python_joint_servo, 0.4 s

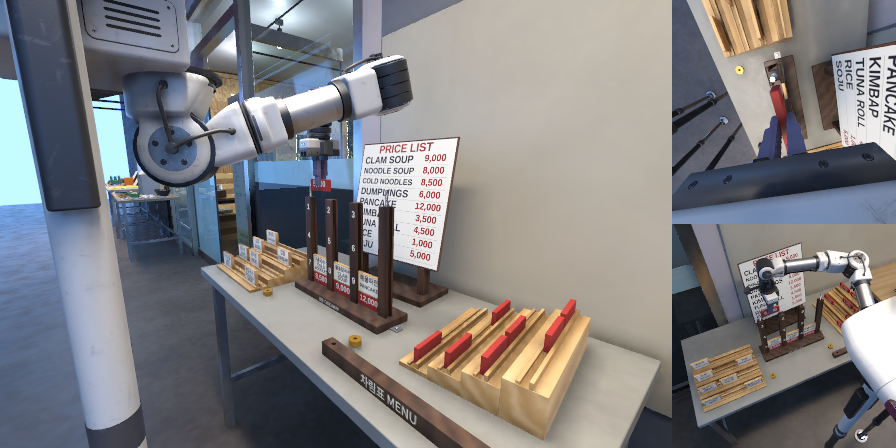R joints 23 108 -82 102 -71 94 -10, 660 245 344, 1 0 -100, 100 1 1, 9. Torso joints 656. Base. Camera 131 -537 391, 59 79 -18, 80 -60 -1
arm.servo_j([0.409, 1.878, -1.424, 1.783, -1.246, 1.639, -0.170])
arm.gripper.move(0.009)
torso.move(0.656)
base.move(0.000, 0.000, 0.000)

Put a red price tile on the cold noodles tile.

arm.servo_j([0.414, 1.866, -1.436, 1.798, -1.260, 1.622, -0.163])
arm.gripper.move(0.000)
